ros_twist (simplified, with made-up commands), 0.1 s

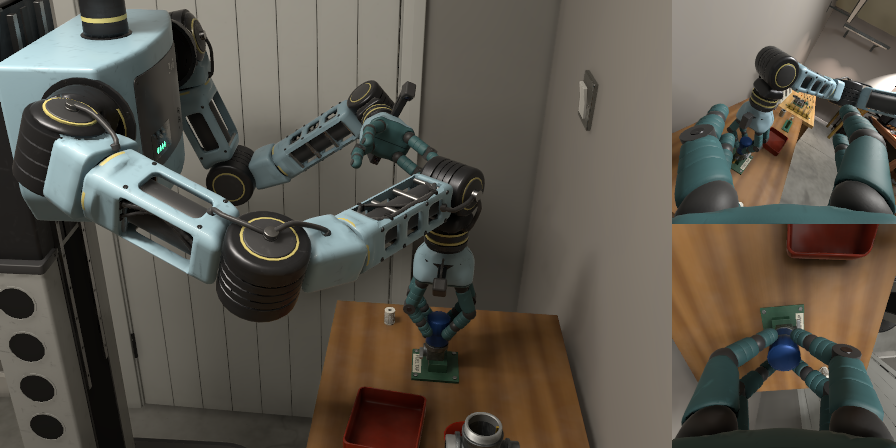R 529 -115 82, -1 0 -100, -99 13 1, 12, tips 19 -14 130, 19 15 131, -19 14 131, -19 -14 131. L 467 11 273, 22 -97 -7, -87 -23 43, 112, tips 19 66 131, 19 -66 131, -19 -66 131, -19 66 131. Base. Camera 441 -991 720, -6 88 -48, 100 7 0

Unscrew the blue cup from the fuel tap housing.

right_twist: {linear: {x: -0.008, y: -0.001, z: 0.006}, angular: {x: 0.00, y: 0.00, z: -0.80}}
right_gripper: {position: 0.020}
right_thumb: {thumb_x: 0.000, thumb_y: -0.035, thumb_z: 0.002}
right_index: {index_x: 0.000, index_y: 0.029, index_z: 0.003}
right_middle: {middle_x: 0.000, middle_y: 0.040, middle_z: 0.003}
right_ring: {ring_x: 0.000, ring_y: -0.037, ring_z: 0.001}
left_twist: {linear: {x: 0.000, y: 0.000, z: 0.000}, angular: {x: 0.00, y: 0.00, z: 0.00}}
left_gripper: {position: 0.112}
left_thumb: {thumb_x: 0.000, thumb_y: 0.000, thumb_z: 0.000}
left_index: {index_x: 0.000, index_y: 0.000, index_z: 0.000}
left_middle: {middle_x: 0.000, middle_y: 0.000, middle_z: 0.000}
left_ring: {ring_x: 0.000, ring_y: 0.000, ring_z: 0.000}
cmd_vel: {linear: {x: 0.000, y: 0.000}, angular: {z: 0.00}}
